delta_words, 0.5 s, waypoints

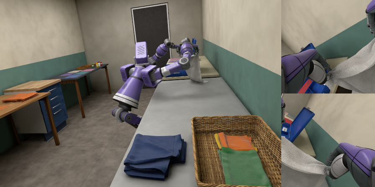R 559 268 2186, 26 94 24, 74 -35 58, 4, tips 15 41 123, 20 60 126, 4 59 125, -13 52 122. L 431 266 2350, 28 93 22, -78 36 -52, 1, tips 16 -43 123, 21 -60 126, 4 -57 125, -13 -53 121. Base. Camera 608, -3 28 96, 99 12 0

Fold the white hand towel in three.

R left 11 up 72 away 16 tipaway 3 tipright 4 close 4t502517493i500484494m500493497r500500500 L left 13 up 72 away 16 tipaway 3 ccw 2 tipright 5 close 1t501483493i499515494m500505498r500500500 B500500500
